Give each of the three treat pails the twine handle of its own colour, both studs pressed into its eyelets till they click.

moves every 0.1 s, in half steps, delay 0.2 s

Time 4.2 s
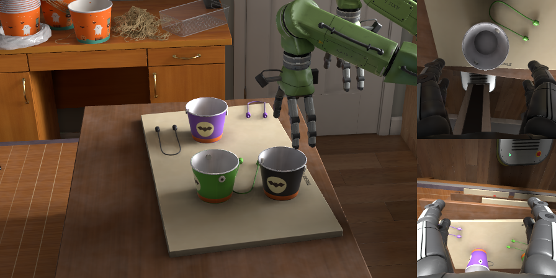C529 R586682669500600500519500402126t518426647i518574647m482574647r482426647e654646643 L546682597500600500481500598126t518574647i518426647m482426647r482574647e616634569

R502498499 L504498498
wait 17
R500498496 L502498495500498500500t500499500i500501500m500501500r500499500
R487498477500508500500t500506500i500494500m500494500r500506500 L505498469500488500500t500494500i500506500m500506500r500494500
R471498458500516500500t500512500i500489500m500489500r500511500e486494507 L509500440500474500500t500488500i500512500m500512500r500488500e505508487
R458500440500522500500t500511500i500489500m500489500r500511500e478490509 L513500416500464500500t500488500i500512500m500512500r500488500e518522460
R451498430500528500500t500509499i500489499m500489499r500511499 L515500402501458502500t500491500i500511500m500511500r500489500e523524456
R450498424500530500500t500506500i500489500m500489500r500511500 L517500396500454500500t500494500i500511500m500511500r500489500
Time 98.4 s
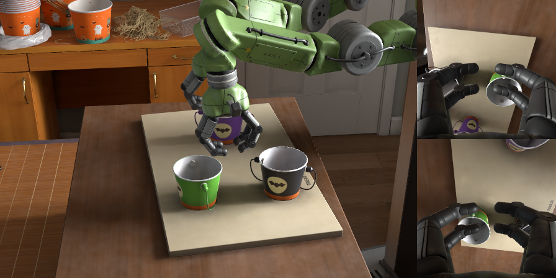C529 R498678616489599507597509525022t518481630i518519630m482519630r482481630e559636664 L510678565511599493403509476022t519519630i518481631m482481630r482519630e575633593

done
